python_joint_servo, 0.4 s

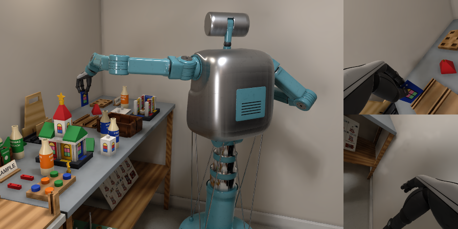R joints -44 34 23 143 31 -64 16, 249 -350 0, -9 0 -100, 100 0 -9, 96, tips 15 -12 123, 21 106 124, 4 106 125. L joints 111 77 -111 81 66 -54 48, 538 587 177, 5 2 -100, -84 -55 -5, 0, tips 15 -38 124, 21 -53 125, 4 -53 125. Torso joints 320. Base. Camera -1279 1075 664, 82 -48 -31, -49 -87 4
right.servo_j([-0.774, 0.586, 0.408, 2.503, 0.537, -1.114, 0.279])
right.gripper.move(0.096)
right.move_thumb(0.015, -0.012, 0.123)
right.move_index(0.021, 0.106, 0.124)
right.move_middle(0.004, 0.106, 0.125)
left.servo_j([1.946, 1.344, -1.936, 1.421, 1.159, -0.936, 0.833])
left.gripper.move(0.000)
left.move_thumb(0.015, -0.038, 0.124)
left.move_index(0.021, -0.053, 0.125)
left.move_middle(0.004, -0.053, 0.125)
torso.move(0.320)
base.move(0.000, 0.000, 0.000)

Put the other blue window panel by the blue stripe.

left.servo_j([1.980, 1.411, -1.868, 1.591, 1.292, -0.947, 0.562])
left.move_thumb(0.016, -0.047, 0.121)
left.move_index(0.020, -0.046, 0.123)
left.move_middle(0.004, -0.049, 0.123)
